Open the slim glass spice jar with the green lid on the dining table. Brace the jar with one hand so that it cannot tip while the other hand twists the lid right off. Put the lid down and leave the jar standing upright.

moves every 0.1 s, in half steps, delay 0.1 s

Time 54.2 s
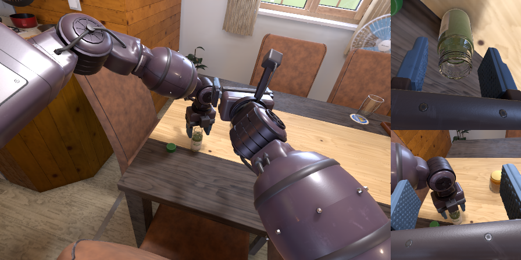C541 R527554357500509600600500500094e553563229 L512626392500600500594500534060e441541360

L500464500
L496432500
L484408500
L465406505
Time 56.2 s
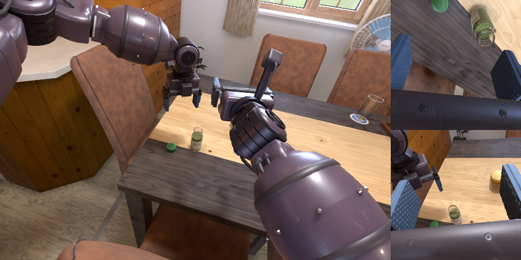C541 R527555357500509600600500500094e553563229 L495598393500600500594500534094e417528363

hold
hold
hold
hold
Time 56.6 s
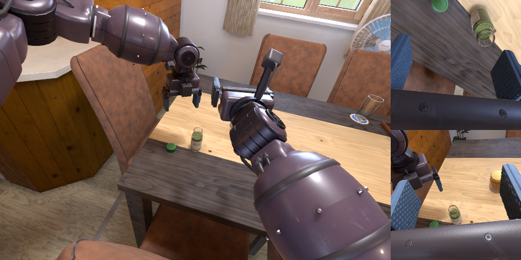C541 R527555357500509600600500500094e553563229 L495598393500600500594500534094e417528363

hold
hold
hold
hold
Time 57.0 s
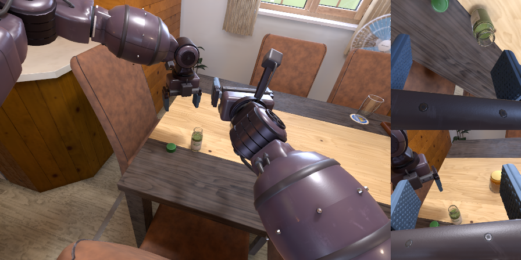C541 R527555357500509600600500500094e553563229 L495598393500600500594500534094e417528363

done
